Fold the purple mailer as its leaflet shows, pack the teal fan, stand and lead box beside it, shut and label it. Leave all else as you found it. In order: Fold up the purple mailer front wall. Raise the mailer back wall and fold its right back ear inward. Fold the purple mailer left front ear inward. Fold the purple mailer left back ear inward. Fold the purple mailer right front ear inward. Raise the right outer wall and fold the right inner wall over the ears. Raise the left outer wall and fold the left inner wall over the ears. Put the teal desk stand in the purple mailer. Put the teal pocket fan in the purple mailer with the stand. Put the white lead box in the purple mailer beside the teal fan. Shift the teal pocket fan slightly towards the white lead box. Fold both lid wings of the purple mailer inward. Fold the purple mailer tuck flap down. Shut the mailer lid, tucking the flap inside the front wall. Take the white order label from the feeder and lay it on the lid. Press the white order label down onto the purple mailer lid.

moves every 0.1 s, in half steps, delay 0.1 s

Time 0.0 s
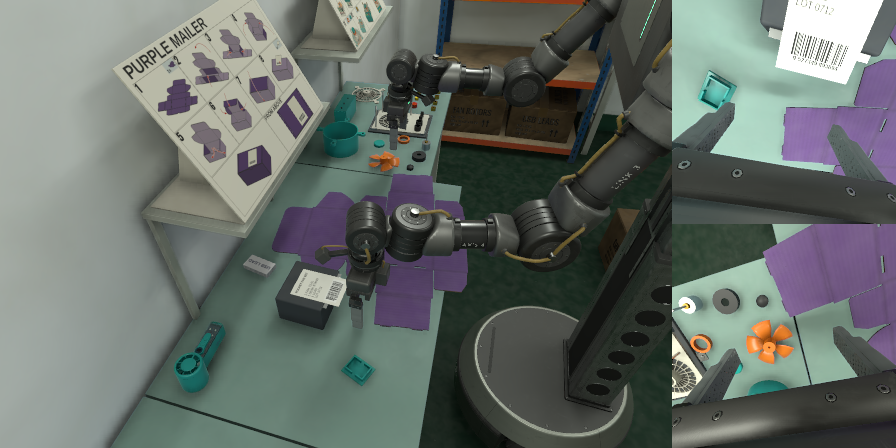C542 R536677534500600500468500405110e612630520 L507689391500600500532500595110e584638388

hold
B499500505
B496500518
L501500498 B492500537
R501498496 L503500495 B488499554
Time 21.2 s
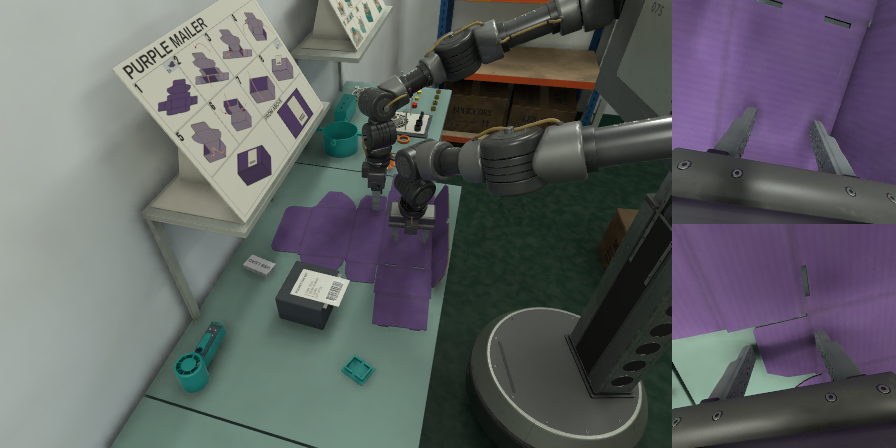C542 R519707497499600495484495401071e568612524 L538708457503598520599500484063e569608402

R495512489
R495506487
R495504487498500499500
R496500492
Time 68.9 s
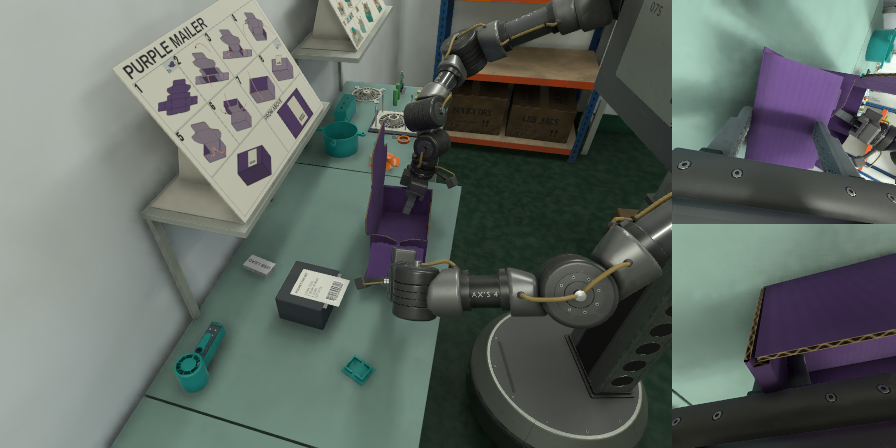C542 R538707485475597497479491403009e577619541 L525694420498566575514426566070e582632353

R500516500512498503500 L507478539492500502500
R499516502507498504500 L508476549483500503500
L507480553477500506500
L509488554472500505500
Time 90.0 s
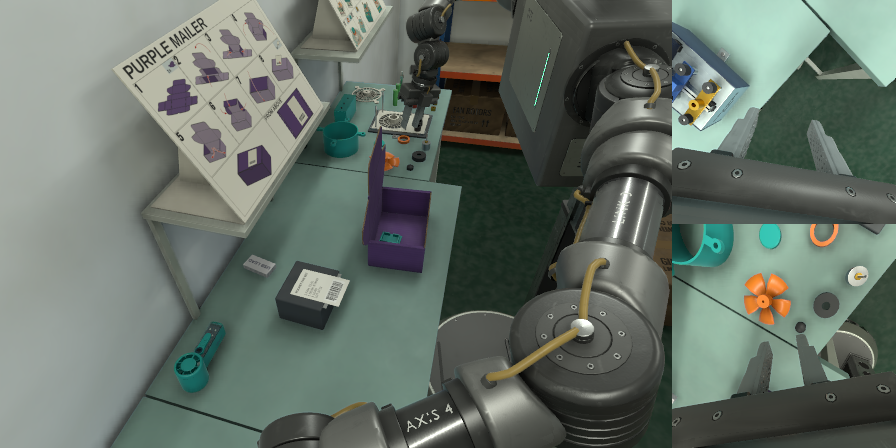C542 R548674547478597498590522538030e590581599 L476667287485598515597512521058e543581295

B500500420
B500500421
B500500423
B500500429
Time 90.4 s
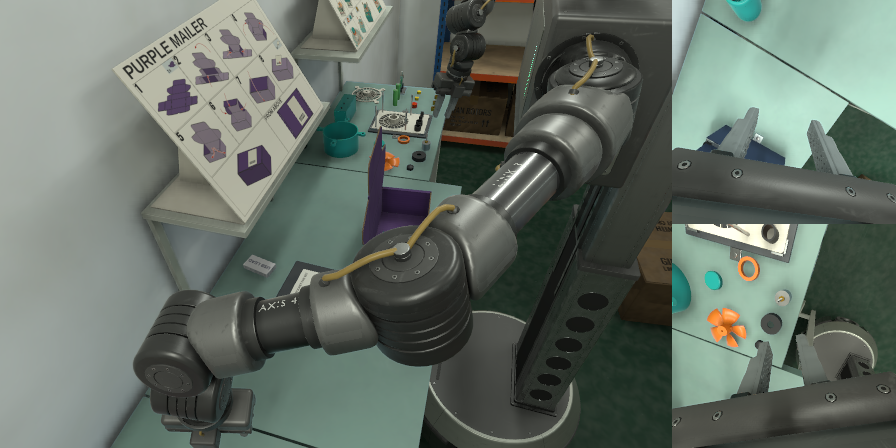C542 R571674558477597502596522520030e627581600 L449667318488598518599512501058e512581316

B500500436
L502498497 B500500445
B500500457
L501502496 B500500469
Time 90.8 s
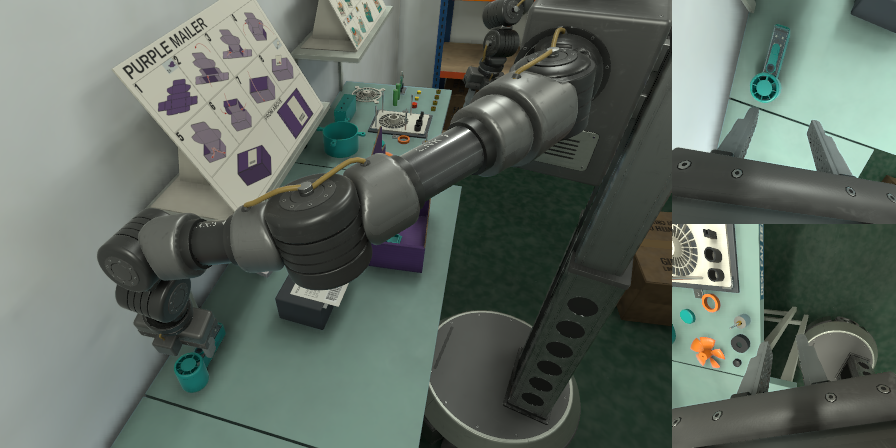C542 R598674565478597507598522499030e657581595 L428667356492598519597512480058e491581337

R497500498 B500500483
L502500494
hold
hold
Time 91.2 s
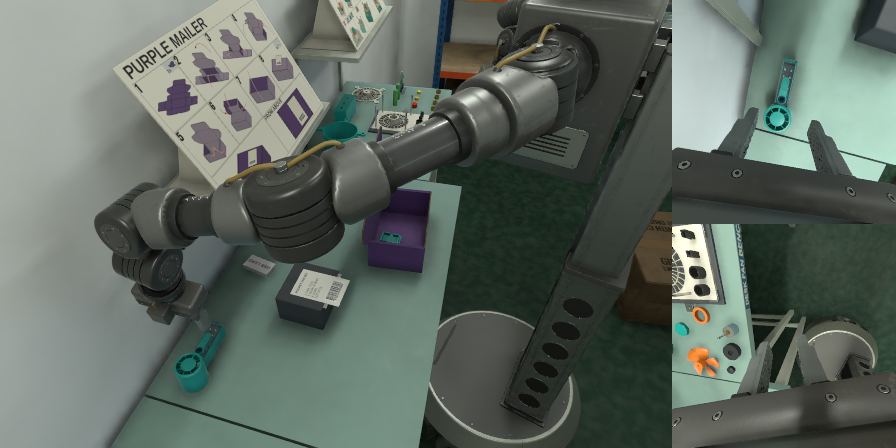C542 R605674566479597508597522493030e666581593 L423667367493598520596512474058e485581344

hold
hold
hold
R500510500e500510500 L500510500e500510500
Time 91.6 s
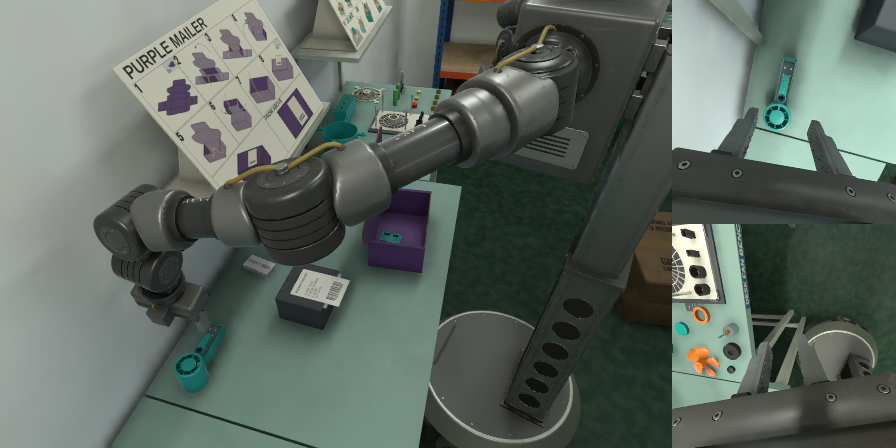C542 R605674565479597508597522493030e666581593 L423667367493598520596512474058e486581344

R500526500e500526500 L500526500e500526500
R500542500e500542500 L501544498e500542500
R500554500e500548500 L500554500e499550502
R500554500e500548500 L500554500e499550502
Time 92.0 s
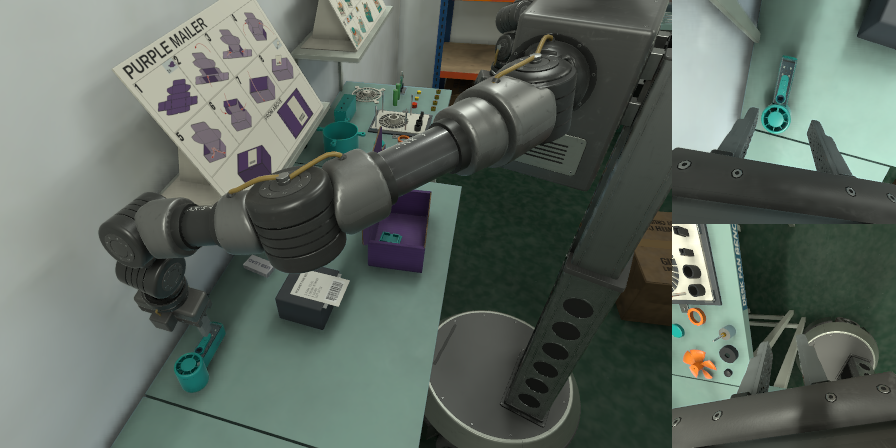C542 R605679566479597508597522493030e666585593 L423672367493598520596512474058e486585344

R500548500e500546500 L500548500e499546502
R500542500e500542500 L500540500e500542500
R502538501e500538500 L500536500e501538498
R500528500e503536499 L500528500e501534496
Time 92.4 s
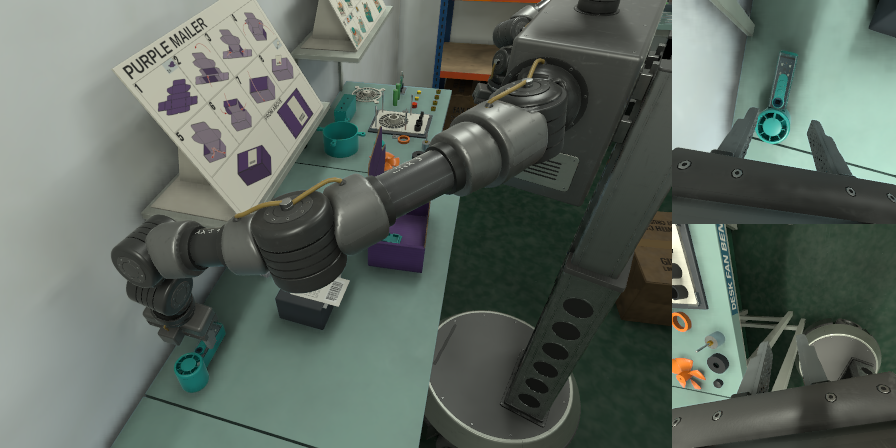C542 R605689565479597508597522493030e665595593 L423682367493598520596512474058e485595344

R500516500e503524499 L500516500e502522497
hold
hold
hold
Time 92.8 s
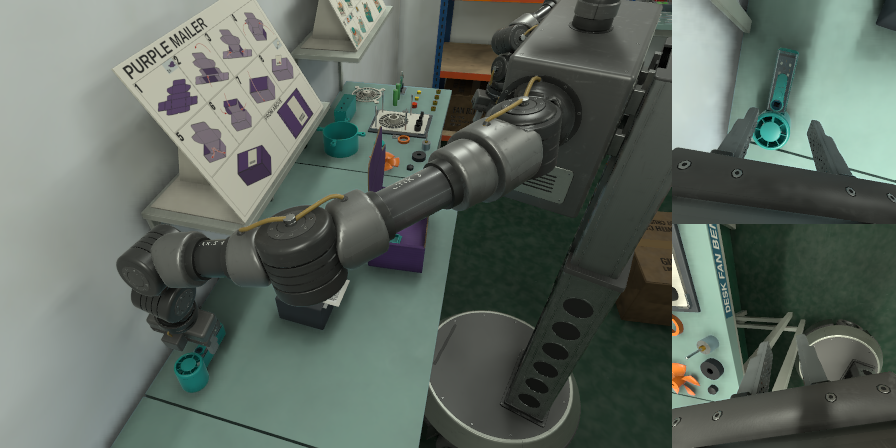C542 R605693566479597508597522493030e666600593 L423686367493598520596512474058e486599344

hold
R500500500
L496508509501498498500
L488524525506494499500
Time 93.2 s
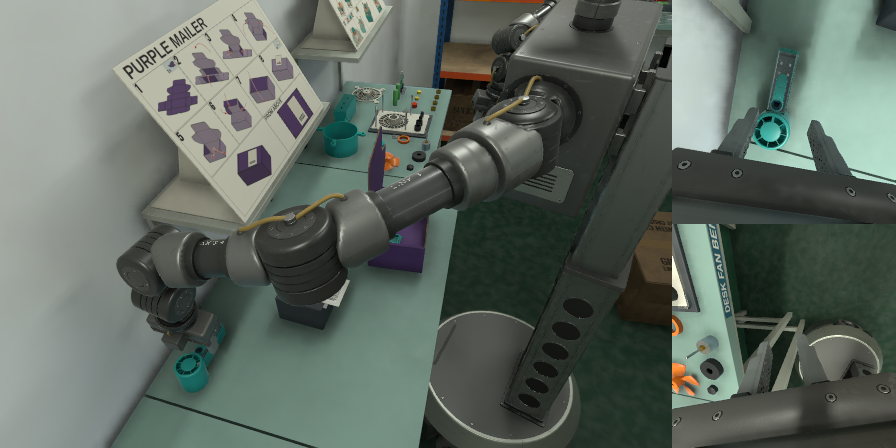C542 R605693566479597508597522493030e666599593 L423686367493598520596512474058e486599344

L482542534506492499496
L486552524503494499500
L493556514501498498490
L498556506
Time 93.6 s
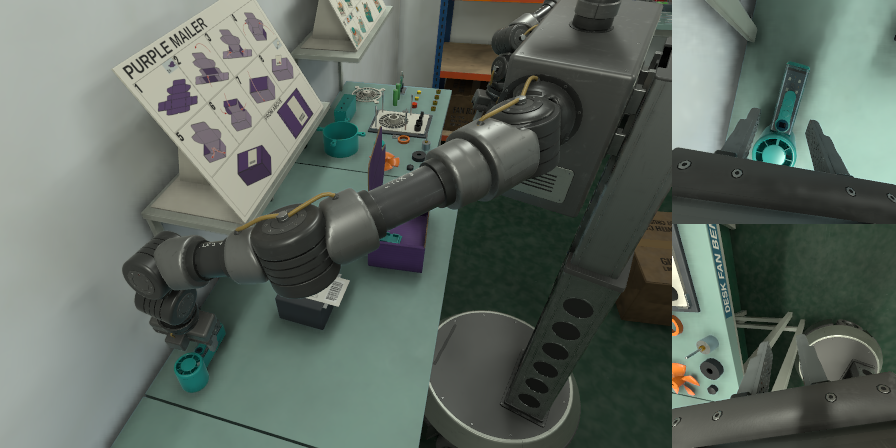C542 R605693566479597508597522493030e666599593 L420694372494597523597511479049e483604350

L499550504502500501491
L501538503
L499524504
hold
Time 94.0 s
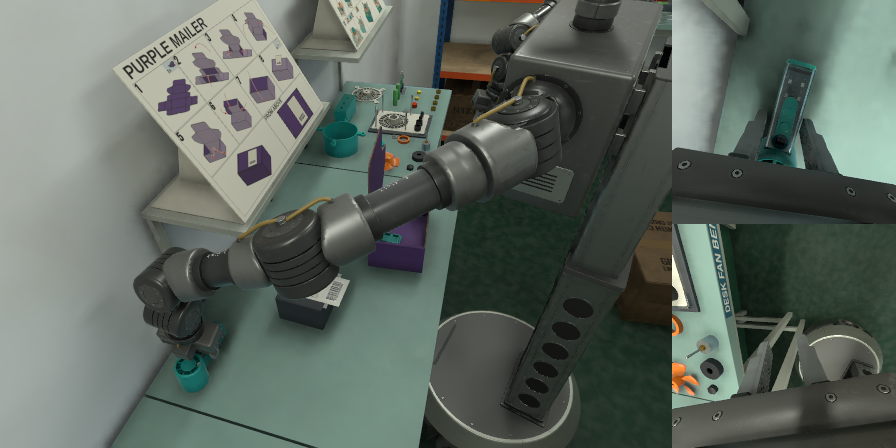C542 R605693566479597508597522493030e666599593 L420703373494597523597512479039e482610354

hold
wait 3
L500498500
hold
L500498500
